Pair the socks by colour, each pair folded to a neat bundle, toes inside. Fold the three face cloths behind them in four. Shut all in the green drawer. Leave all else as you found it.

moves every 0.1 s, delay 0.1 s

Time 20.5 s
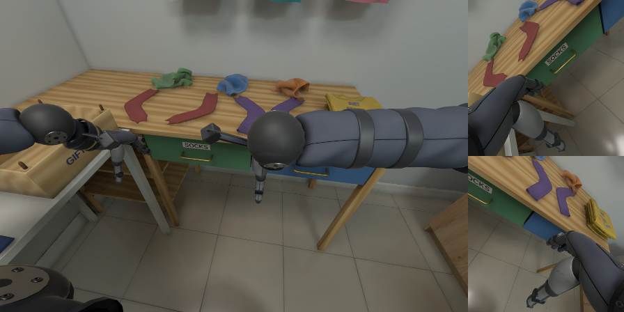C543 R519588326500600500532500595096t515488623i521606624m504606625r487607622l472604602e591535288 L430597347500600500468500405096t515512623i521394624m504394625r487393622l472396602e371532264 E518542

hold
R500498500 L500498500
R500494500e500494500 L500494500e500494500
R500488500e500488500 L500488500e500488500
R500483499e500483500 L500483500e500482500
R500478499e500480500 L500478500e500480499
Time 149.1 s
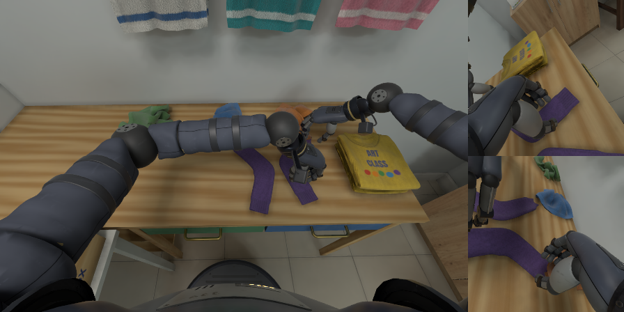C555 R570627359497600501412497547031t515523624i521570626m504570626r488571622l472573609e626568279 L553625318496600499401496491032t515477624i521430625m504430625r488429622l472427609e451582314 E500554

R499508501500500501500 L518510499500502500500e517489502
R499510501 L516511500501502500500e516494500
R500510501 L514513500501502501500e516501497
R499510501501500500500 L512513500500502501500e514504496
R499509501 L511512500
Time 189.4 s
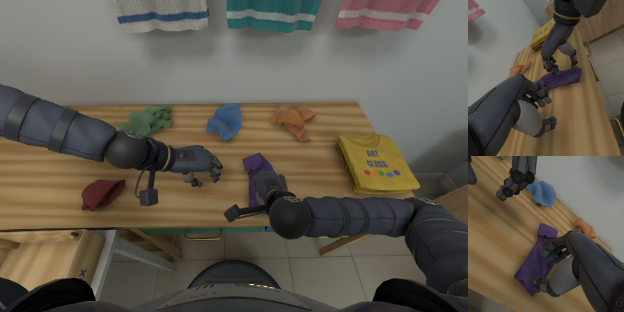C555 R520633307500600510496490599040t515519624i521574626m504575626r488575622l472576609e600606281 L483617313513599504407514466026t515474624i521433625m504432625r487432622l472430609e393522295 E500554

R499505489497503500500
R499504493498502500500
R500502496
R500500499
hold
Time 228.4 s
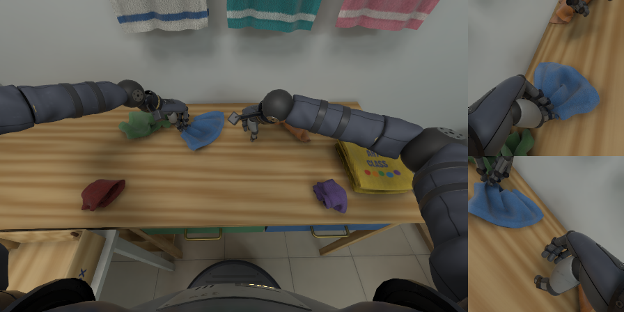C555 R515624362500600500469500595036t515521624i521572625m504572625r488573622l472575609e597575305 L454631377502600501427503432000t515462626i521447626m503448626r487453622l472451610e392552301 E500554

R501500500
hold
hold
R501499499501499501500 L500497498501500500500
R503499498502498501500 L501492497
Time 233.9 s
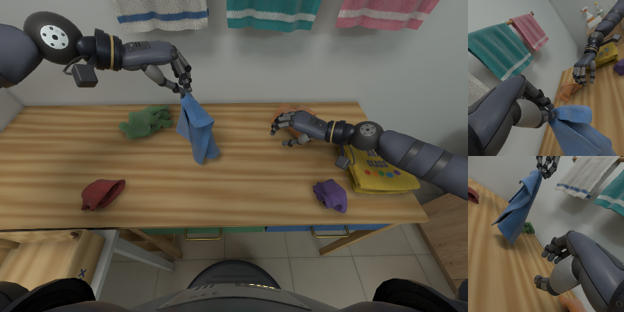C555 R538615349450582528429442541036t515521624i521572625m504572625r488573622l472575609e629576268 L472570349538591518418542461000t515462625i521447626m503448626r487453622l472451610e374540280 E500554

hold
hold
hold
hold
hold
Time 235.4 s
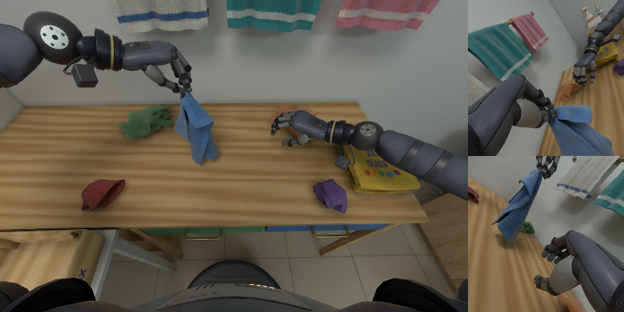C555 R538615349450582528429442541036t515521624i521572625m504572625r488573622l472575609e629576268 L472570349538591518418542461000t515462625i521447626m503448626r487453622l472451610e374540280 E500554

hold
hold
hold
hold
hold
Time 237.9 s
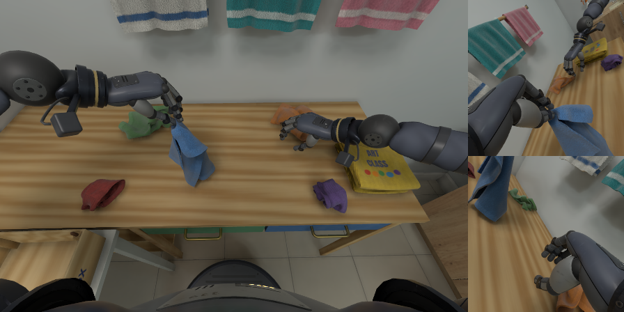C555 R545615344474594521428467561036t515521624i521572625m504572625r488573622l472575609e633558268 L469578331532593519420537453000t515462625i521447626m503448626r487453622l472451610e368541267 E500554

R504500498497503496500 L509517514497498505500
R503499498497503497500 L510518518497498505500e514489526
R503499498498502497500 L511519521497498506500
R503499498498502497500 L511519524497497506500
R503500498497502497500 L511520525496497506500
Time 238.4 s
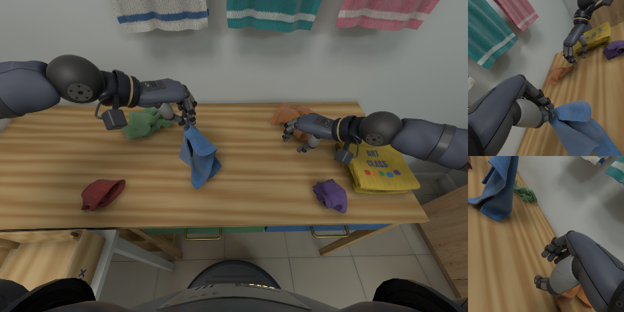C555 R547615343481597518429474565036t515521624i521572625m504572625r488573622l472575609e633557268 L474588341522597514419526448000t515462625i521447626m503448626r487453622l472451610e376537281 E500554

R503500498498502498500 L510520525496497506500
R502500498498502498500 L510520524496498506500
R502500498498502497500 L510519523497498506500
R502500498498502497500 L509519522497497506500
R502500498497501498500 L509519522497497505500
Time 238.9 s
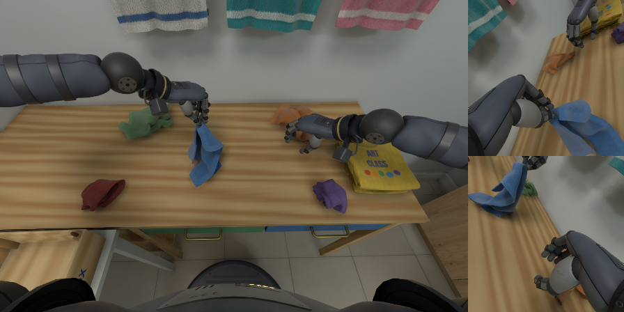C555 R549615342486598515431480569036t515521624i521572625m504572625r488573622l472575609e633557268 L479599353510599507419513443000t515462625i521447626m503448626r487453622l472451610e388536295 E500554

R502499498497501498500 L509521522496497505500e523501521
R502499498497502497500 L509522523496497505500e525502521
R502500498498502497500 L509522523496498505500e527505521
R502500498498501498500 L509522523497498505500
R502500498497501498500 L509521522497497505500
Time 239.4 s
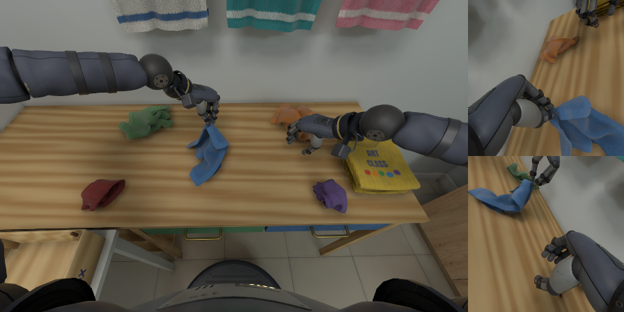C555 R550615340491599510432486572036t515521624i521572625m504572625r488573622l472575609e633556269 L484610365501600500421501439000t515462625i521447626m503448626r487453622l472451610e402539307 E500554

R502499498497501498500 L508520520497497505500
R502499498498501498500 L507517518498498504500
R501500498499501498500 L506514515498499503500
L504510510498499502500
L502506506499499502500
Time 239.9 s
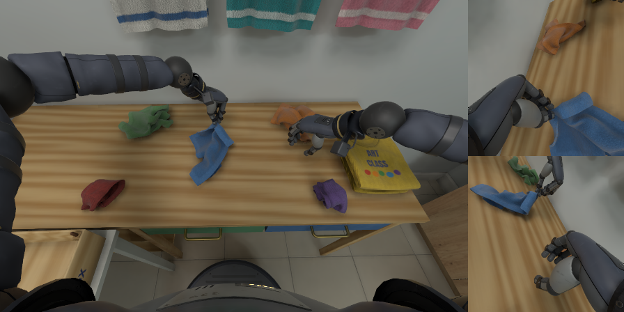C555 R551615339494600507433491573036t515521624i521572625m504572625r488573622l472575609e632555270 L487619373494600494423492436000t515462625i521447626m503448626r487453622l472451610e412544313 E500554

L501502503
hold
hold
hold
hold
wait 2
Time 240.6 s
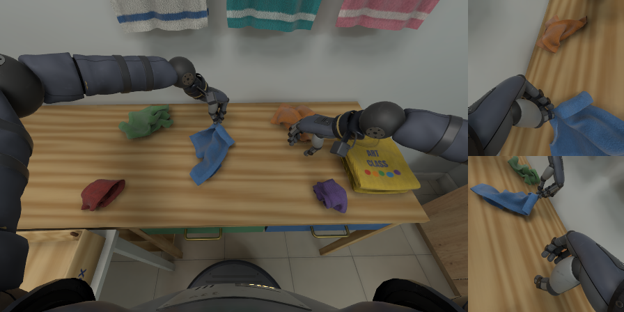C555 R551615339494600507433491573036t515521624i521572625m504572625r488573622l472575609e632555270 L487620374493600494424491436000t515462625i521447626m503448626r487453622l472451610e413545314 E500554

hold
L500503501499499501500
L501506503498497502500
L503510506496495504500
R501500500 L504513508495494506500
L505516509493493507500
L505517510493492507500
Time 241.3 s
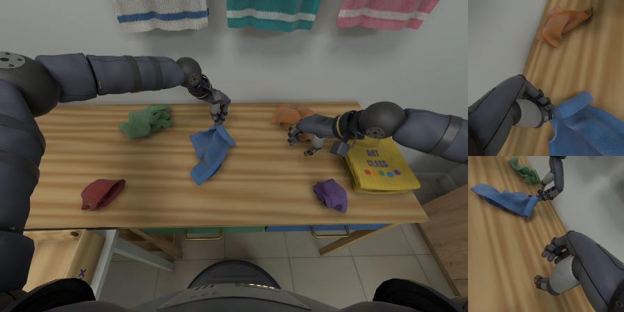C555 R551615339494600507433491573036t515521624i521572625m504572625r488573622l472575609e633555269 L488624377487598487430482431000t515462625i521447626m503448626r487453622l472451610e423547317 E500554

L504516509494493507500
L503515508494493506500e528507505
L503513507495494505500
L503513506496494504500
R500500500499500500500 L502513506496494503500
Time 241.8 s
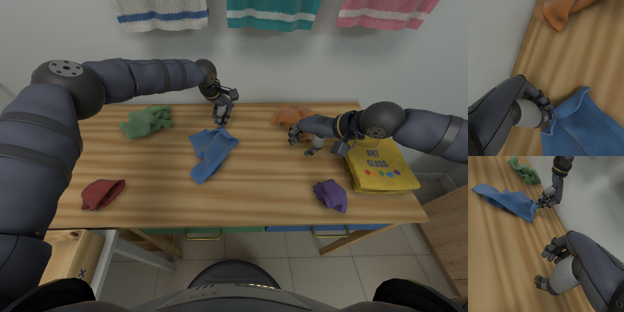C555 R551615339494600507433491573036t515521624i521572625m504572625r488573622l472575609e633555269 L490632381479594474441467426000t515462625i521447626m503448626r487453622l472451610e437553320 E500554

L502512506496494503500
L502511505497494503500
L502510504497495502500
L501507503498497502500
L501505502499498501500
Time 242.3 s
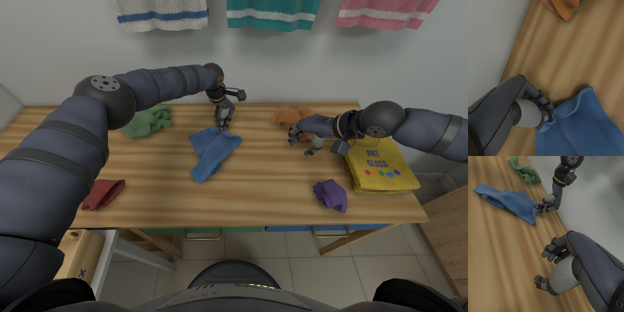C555 R551615340494600506433492573036t515521624i521572625m504572625r488573622l472575609e632555270 L491638383478591465451459423000t514462625i521447626m503448626r487453622l472451610e446559320 E500554

hold
hold
L499500500
hold
hold
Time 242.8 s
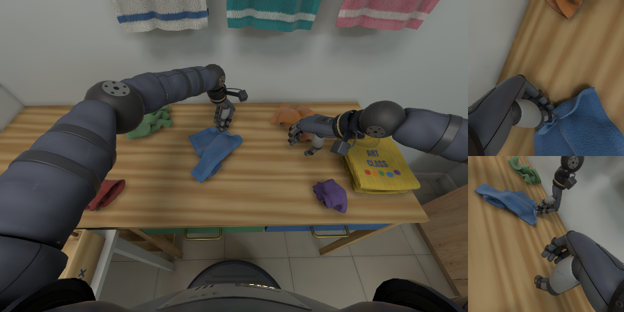C555 R551615340494600506433492573036t515521624i521572625m504572625r488573622l472575609e632555270 L491639383478591465452458423000t514462625i521447626m503448626r487453622l472451610e447560319 E500554

hold
Lt504470486i499516493m501507496r500498500l500498500
L500499500499500501500t502487494i500500499m501497498r500493500l498491501
L501499501t501508498i500488499m501485499r499483501l499481501
Lt500516499i499483500m501487499r500481500l500479500
L500498501t500520500i499484499m501486500r501487500l501487499
L500497501t500512501r501492499l502494499
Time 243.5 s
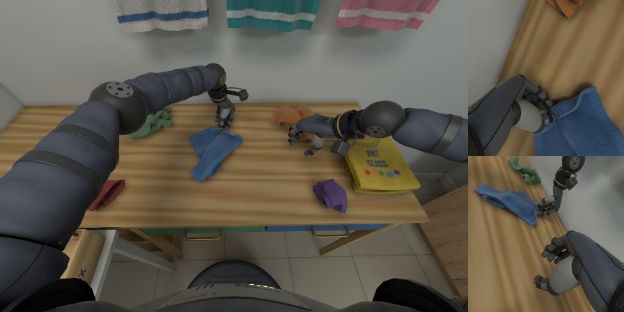C555 R551615339494600506433492573036t515521624i521572625m504572625r488573622l472575609e632555270 L491639384477590464452457423022t515471624i521434626m504435625r487435622l471431610e449560319 E500554

L501495502t500503500i500497499r500494500l501497499
L502493503m499499500r500496500
L502489504501500499500t500499500i500501500
L502487505502500498500
L501486505503500498500
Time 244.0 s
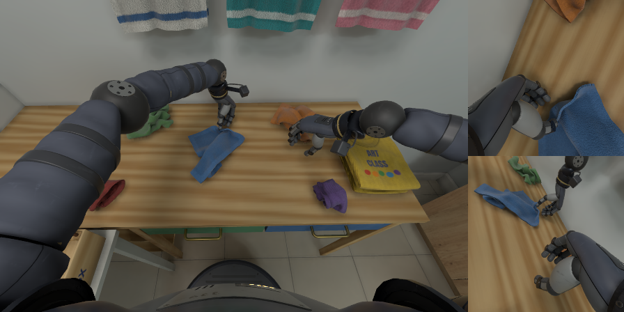C555 R551615339494600506433492573036t515521624i521572625m504572625r488573622l472575609e632555270 L492635385478591465452458423035t515478624i521429625m504428625r488428622l473426609e449559319 E500554

L499487503503500498500
L496487499504499498500
L492487495506498498500e470477500
L485486489507496497500e460471497
R499499499 L479485485508495495500e452469492
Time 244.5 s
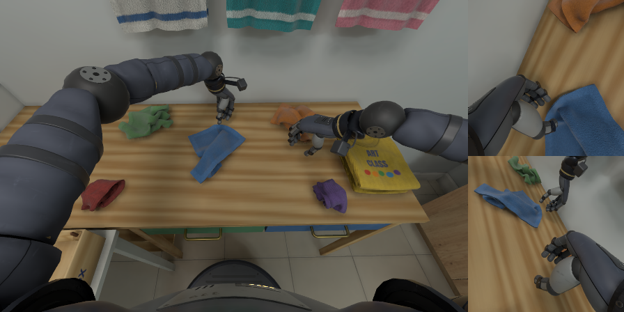C555 R551615339494600506433492573036t515521624i521572625m504572625r488573622l472575609e632556270 L490629385482594472452467419034t515478624i521429625m504429625r488428622l473426609e436549319 E500554

L474486481509494495500
L471486479510494495500
L471487478510494495500e451480481
L472488478510493495500e453489479
L475489480509494495500e461492480
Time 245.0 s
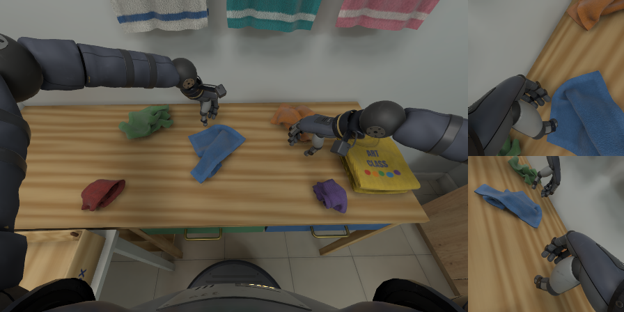C555 R551615339494600506433492573036t515521624i521572625m504572625r488573622l472575609e632556270 L476621376493599489460487409034t515478624i521429625m504429625r488428622l473426609e410537311 E500554

L478491483507495496500
L484494488505496497500
L489497492503497498500
L495498496
hold
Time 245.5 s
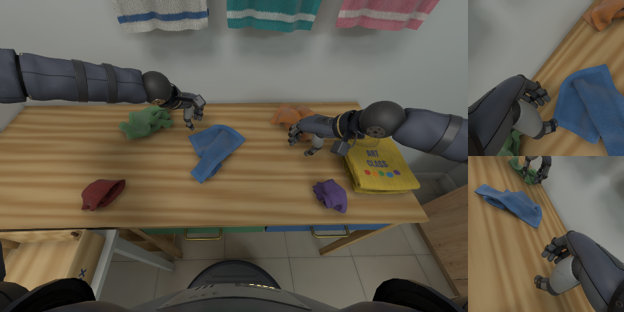C555 R551615339494600506433492573036t515521624i521572625m504572625r488573622l472575609e633555270 L467617369500600500466500406034t515478624i521429625m504429625r488428622l473426609e399535304 E500554

hold
hold
R500500500
hold
hold
R496501503500498500500t500502500i500498500m500499500r500498500l500498500 L499501500500504500500t500497500r500501500l500501500
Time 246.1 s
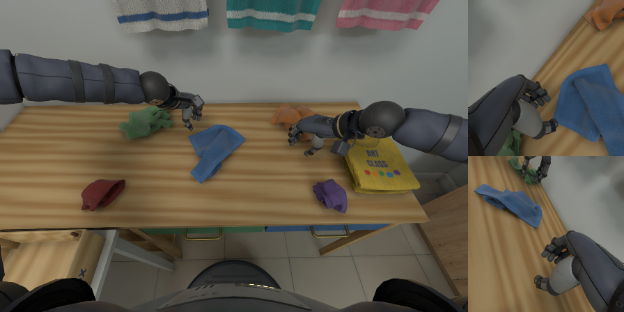C555 R551615339494600506433492573036t515521624i521572625m504572625r488573622l472575609e633555270 L467617369500600499466499406034t515478624i521429625m504429625r488428622l473426609e399535304 E500554

R491502507500496500500t500507499i500496500m500498500 L498502501500508500500t500493499i500502500m500501500e494505497
R486503511500493499500t500502500i500499500m500499500 L496503502500512500500t500498500i500500501m501500500e493509497
R484503513500491499500t500506499i500496499m500498499l500499500 L495504502500515500500t500502500m500501500e493509497
R483503514499491499500t500498501i500501500m500499500 L496504503500517500500e496505498
R483504514499491499500 L496504503500517500500
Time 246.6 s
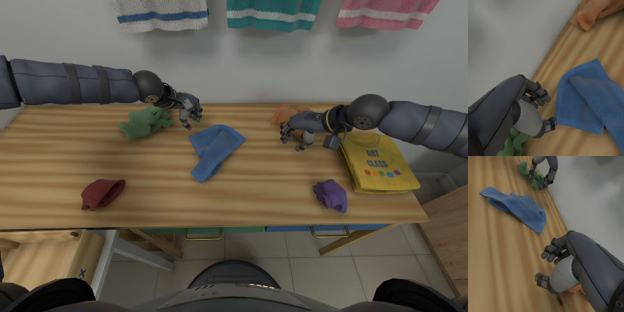C555 R545616345495600505424493564027t515527624i521568625m504570625r488571622l472573609e628556279 L466619370499600499446499416032t515476624i521429626m504429625r488429622l473427609e396538303 E500554

R483504514500490499500 L496503503500516500500i500501499
R483503515500490499500 L496503503500516499500
R482503515500491499500 L496504502501517499500
R482504514499491499500 L495504503501517500500
R483504514499490499500e482500520 L495504503500517500500
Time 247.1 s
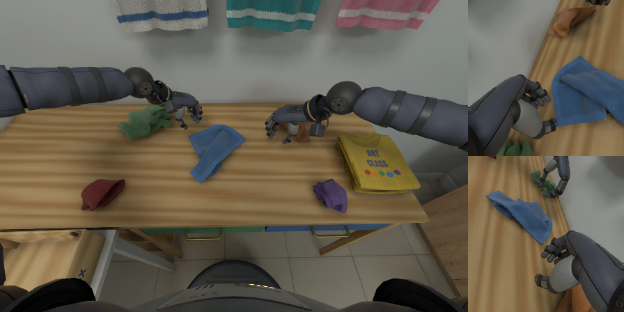C555 R535618353496600503413495550031t515524625i521570625m504570625r488571622l472573609e619558291 L464621372500600500423500436032t515477624i521430625m504430625r488429622l473427609e394545302 E500554

R483503514500490499500e480502520 L496503502500517500500
R483503514500491499500e480503519 L496504502500517500500
R483504514500491499500 L496504502500517500500
R483504515500491499500 L497504502500517500500
R483504514500491499500 L496503503501517500500e508511506
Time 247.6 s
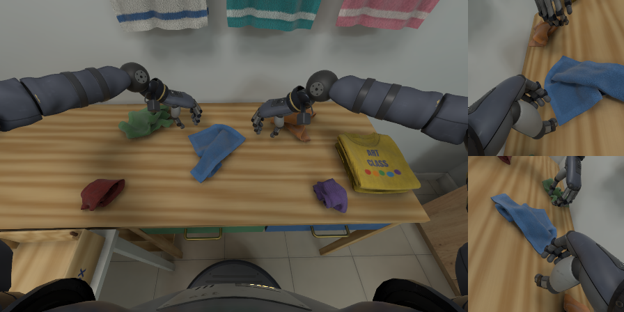C555 R526620361498600501406498534031t515524625i521570625m504570625r488571622l472573609e608559301 L462622373500600500407500462032t515477624i521430625m504430625r488429622l473427609e395554304 E500554

R483506514500490499500 L496504503501517500500e510509507
R483507513500490499500 L496505503500517499500e511509506
R484508513500491500500 L497507502500517499500
R485510512500491500500 L497510502500517499500
R486514511500491501500 L497512503500516499500
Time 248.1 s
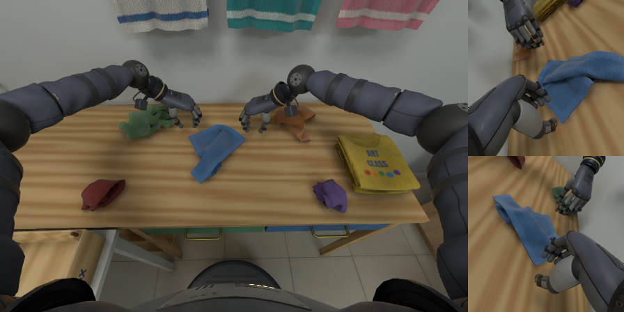C555 R518625368499600500401499517031t515524625i521570625m504570625r488571622l472573609e595565309 L460626374501600500400501493032t515477624i521430625m504430625r488429622l473427609e402560307 E500554

R487516511500491501500 L498514503500516499500
R490518509500491501500 L499514502500515498500
R491516507500492502500 L499513501500514498500
R494514504501494502500 L499511501500510499500
R495510503501496501500 L500508501500507500500
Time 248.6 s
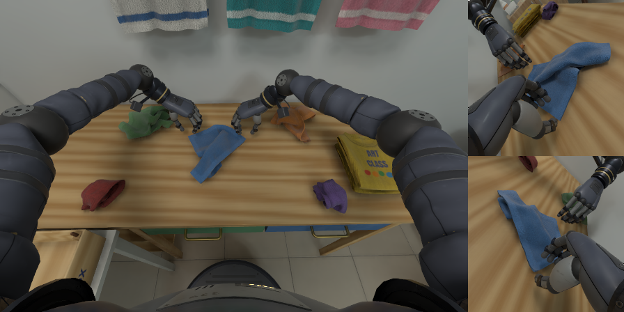C555 R512633372496600500400496502031t515524625i521570625m504570625r488571622l472573609e583572312 L459633375504600499402504519032t515477624i521430625m504430625r488429622l473427609e412567311 E500554

L499504500500504500500
R499501500
R500500500500500500500
hold
hold
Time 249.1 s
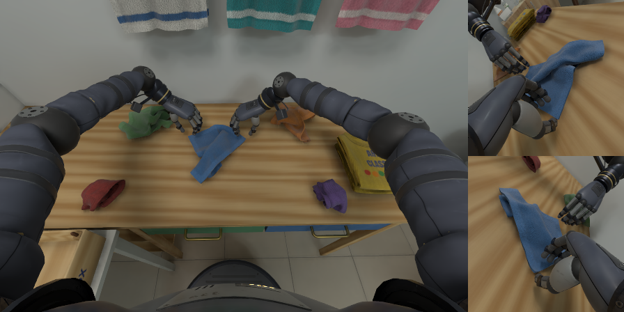C555 R511634373495600500400495500031t515524625i521570625m504570625r488571622l472573609e582573312 L459634376504600499403504522032t515477624i521430625m504430625r488429622l473427609e414568312 E500554

R501506500500500501500 L500505501
R501512500 L500511501500500499500
R500514500500500502500 L501514500500500498500
R500512501 L501512501500500498500
R500508500 L500508500
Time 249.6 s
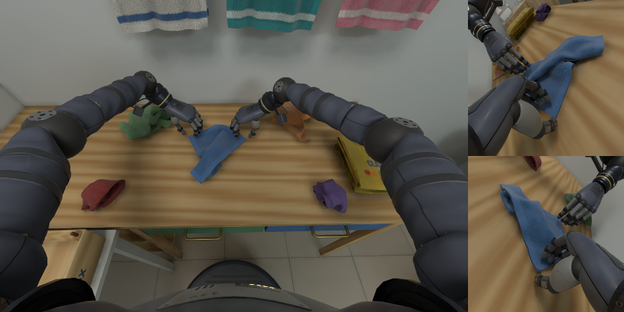C555 R512640373493600500400493500031t515524625i521570625m504570625r488571622l472573609e581577311 L459639376506600499403506522032t515477624i521430625m504430625r488429622l473427609e416572312 E500554

hold
hold
hold
R500501500 L500500500
L500502500
R500502499 L500503500
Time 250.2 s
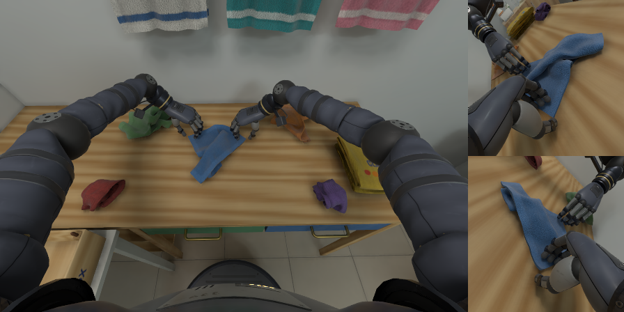C555 R511641373493600500400493500031t515524625i521570625m504570625r488571622l472573609e580577311 L459641376506600499403507522032t515477624i521430625m504430625r488429622l473427609e417572312 E500554

L500503500
R500502500 L501503500
R500502500
L500502499
R500502500m500501500
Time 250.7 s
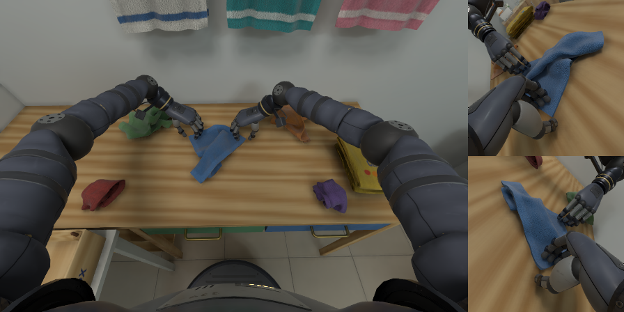C555 R511641373493600500400493500031t515524625i521570625m504570625r488571622l472573609e580578311 L459641376506600499403507522033t515477624i521430625m504430625r488429622l473427609e418573313 E500554

R500503500t500500499 L500503500m501500501
L500503500t500499501
Li500500501
Rt500499500 Lm500499500
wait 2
Rt500503500i500496500m500496500r500495500l500496500 Lt500493499i500506499m500504500r500504500l500504500
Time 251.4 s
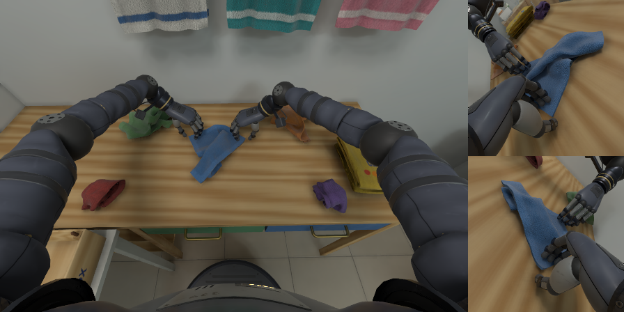C555 R511641373493600500400493500032t515523624i521570625m504570625r488571622l472573609e580578312 L459641376506600499403506522032t515477625i521430626m504430625r488429622l473427609e418573313 E500554

R499502500i500495500l500495500 L501504499i500507499m500505500r500505500l500505500
R498502500t500504500i500495500m500495500r500495500l500495500 L502503499i500506500m500505500r500505500l500505500
R497502500t500504500i500495500m500495500r500495500l500495500 L503503499t500495500i500504500m500505500r500505500l500505500
R497502500i500495500m500496500r500495500l500495500 L503503499t500496500i500505500m500505500r500505500l500505500
R497503500t500503500i500494500m500495500r500495500l500495500 L503503499t500496500i500505500m500505500r500505500l500505500
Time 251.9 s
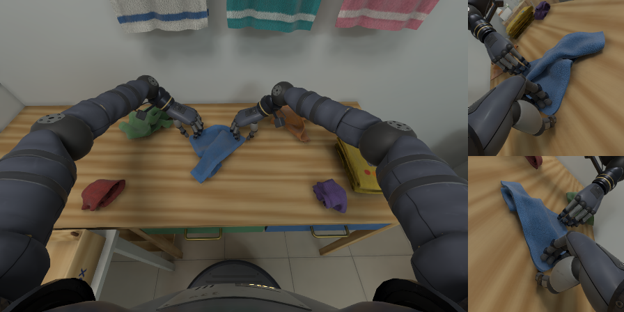C555 R510641373493600500400493500021t515527624i521563626m504563625r488563622l472565609e579578312 L460641376506600499403506522017t515470625i521439625m504437625r488437622l472435609e418573313 E500554

R497503501t500504500i500494500m500495500r500494500l500495500 L503503499t500495500i500505500m500505500r500505500l500505500
R497503500i500494499m500496500r500494500l500495500 L503503499t500495500i500505500m500505500r500505500l500505500
R497504500t500504500i500493499m500495500r500494500l500495500 L503503499t500495500i500505500m500505500r500505500l500505500
R497504500t500504500i500494500m500496500r500494500l500495500 L503503499t500495500i500505500m500505500r500505500l500505500
R497504500t500504500m500496500r500494500l501495500 L503504500t499494500i500505500m500505500r500506500l500505500
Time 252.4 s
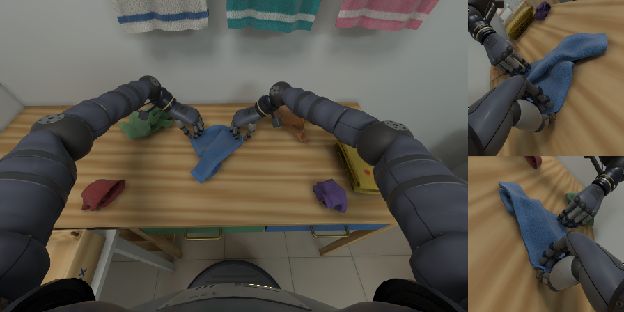C555 R508642373493600500400493500008t515532624i521555625m504556625r488554622l472557609e578578312 L462641375507600499403507522004t516464625i521447625m504445625r488445622l472443609e418573313 E500554

R498504500t500505500i500495500m500496500r500494500l501494500 Lt499494499i500505499m500505500r500506500l500505500
Rt500505500i500495499m500496500r500495499l500494500 Lt499493499i500505499m500505500r500506500l500505500
Rt500505500i500495499m500496501l500495500 L500505500t499492499m500505500l501505500
Rt500507500m500495500 Lm500505500
Rt500504500m500494500 Lt500493499m499500500
